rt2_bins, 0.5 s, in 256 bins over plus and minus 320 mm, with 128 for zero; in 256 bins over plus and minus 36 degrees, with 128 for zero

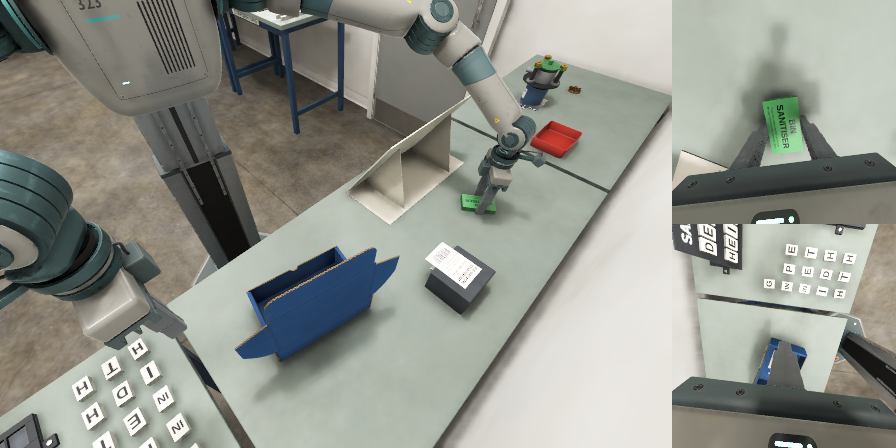R 600 -150 302, 0 7 -100, -99 -16 -1, 0. L 559 693 15, 0 0 -100, 71 -70 0, 57. Base. Camera 856 -40 723, -53 34 -78, 55 84 -1

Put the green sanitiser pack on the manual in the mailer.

0 128 128 128 128 128 128 255 125 109 152 128 128 114 151 128 128 128
